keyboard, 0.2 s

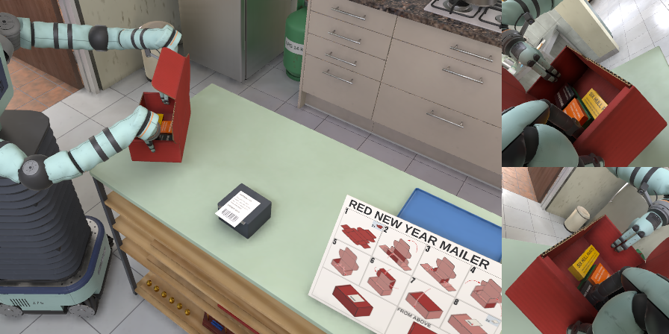R -290 949 1021, 0 100 0, 2 0 100, 3, tips 13 30 104, 18 46 105, 3 46 105. L -281 950 1259, 0 100 0, 3 0 100, 3, tips 13 -31 104, 18 -46 106, 5 -47 105. Base. Camera 1102, 0 71 70, 100 -1 0

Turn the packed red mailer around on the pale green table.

R> x3 L> x3 B 7 -64 5.8
